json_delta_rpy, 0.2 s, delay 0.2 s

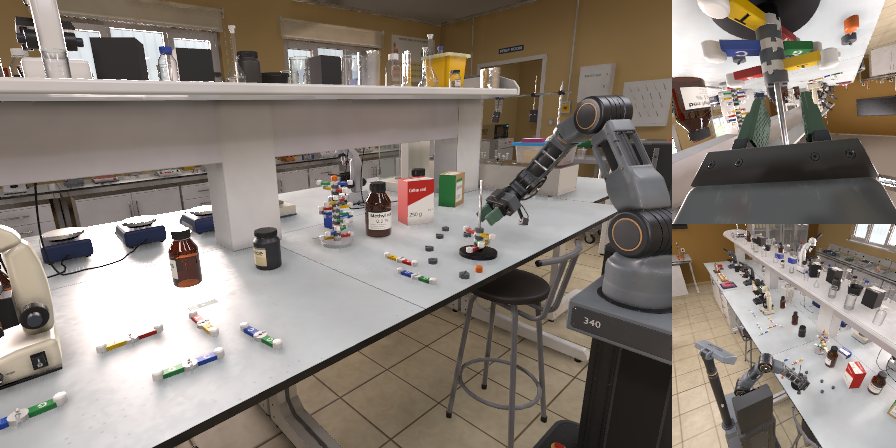R -14 -446 1032, 73 -34 -59, 42 91 0, 40. Base. Camera 1147 226 1369, -59 -76 -26, -78 62 -5

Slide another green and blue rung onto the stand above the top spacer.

{"arm": {"position": {"x": -6.0, "y": -11.5, "z": 6.8}, "rotation": {"roll": 0.6, "pitch": 4.7, "yaw": 15.3}}}
